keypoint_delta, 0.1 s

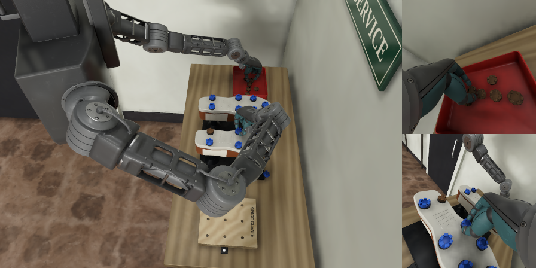R 135 938 756, -17 98 4, -40 -11 91, 10, tips 17 29 124, 15 64 125, 7 45 62, -10 43 55. L 239 1083 1190, 0 100 0, -93 0 -36, 14, tips 15 -26 125, 17 -65 126, 6 -45 63, -10 -44 56. Base. Camera 1107, -1 79 62, 100 1 0

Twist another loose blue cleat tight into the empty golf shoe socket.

R497503493495499521515501506t499518495i503482493m500499501r500500500 L499499500493500496507500502t500506500i499493500m500502506r500503505 B500500500
